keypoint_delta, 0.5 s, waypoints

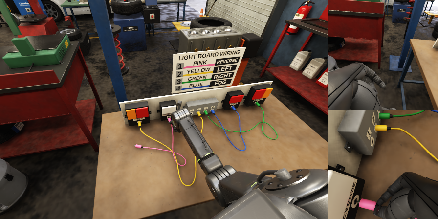R 42 645 542, -61 62 50, 74 67 8, 0, tips 12 31 105, 14 47 106, 6 36 57, -8 35 51, -18 33 46. L -471 524 91, 61 76 20, 56 -24 -80, 26, tips 12 -12 104, 13 -66 106, 5 -36 62, -8 -34 55, -18 -33 50. Base. Head -27 45. Camera 694, 0 70 71, 100 0 0

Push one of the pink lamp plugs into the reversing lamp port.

R498500505t501507498i501493498m500500500r500500500l500500501 L500500500503499496498501503t500500500i500499500m500500500r500500500l500500500 B500500500
